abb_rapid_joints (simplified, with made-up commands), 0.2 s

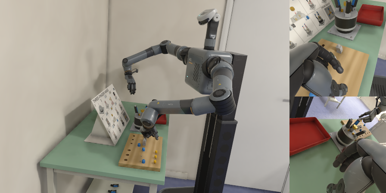R joints 57 93 -82 82 141 -76 -115, 427 -478 170, -1 0 -100, -18 98 0, 36, tips 17 20 123, 26 73 125, 6 73 124, -13 40 66. L joints 28 69 -55 113 104 -55 -20, 377 163 92, -54 -14 -83, -45 88 14, 11, tips 17 -27 123, 25 -66 125, 6 -44 75, -13 -40 67. Torso joints 760. Base. Camera 691 1313 679, -20 -94 -29, -98 18 8
T_ROB_R: MoveAbsJ [56.8,92.7,-82.3,82.4,141.4,-76.0,-114.7], v10, fine, tool0;
T_ROB_R: g_MoveTo 35.9;
T_ROB_R: Set_thumb [16.9,20.2,123.1];
T_ROB_R: Set_index [25.9,72.5,124.6];
T_ROB_R: Set_middle [5.6,72.6,124.4];
T_ROB_R: Set_ring [-13.1,39.8,66.4];
T_ROB_L: MoveAbsJ [27.6,69.2,-54.6,113.4,104.3,-54.8,-20.0], v10, fine, tool0;
T_ROB_L: g_MoveTo 11.2;
T_ROB_L: Set_thumb [17.1,-27.1,123.4];
T_ROB_L: Set_index [25.2,-65.7,124.8];
T_ROB_L: Set_middle [5.6,-44.0,74.9];
T_ROB_L: Set_ring [-13.1,-40.4,67.0];
Set_torso [760.2];
Set_base [0.0,0.0,0.0];

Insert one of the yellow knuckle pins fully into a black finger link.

T_ROB_R: g_MoveTo 35.8;
T_ROB_R: Set_thumb [17.0,20.2,123.1];
T_ROB_R: Set_index [25.8,72.5,124.6];
T_ROB_R: Set_middle [5.6,72.5,124.3];
T_ROB_R: Set_ring [-13.3,39.9,66.0];
T_ROB_L: MoveAbsJ [26.9,67.7,-53.2,103.5,111.1,-62.0,-29.8], v300, fine, tool0;
T_ROB_L: g_MoveTo 11.4;
T_ROB_L: Set_thumb [17.1,-26.5,123.2];
T_ROB_L: Set_index [25.0,-65.9,125.1];
T_ROB_L: Set_middle [5.6,-44.0,74.2];
T_ROB_L: Set_ring [-13.1,-40.4,67.3];
Set_base [0.1,0.0,0.0];
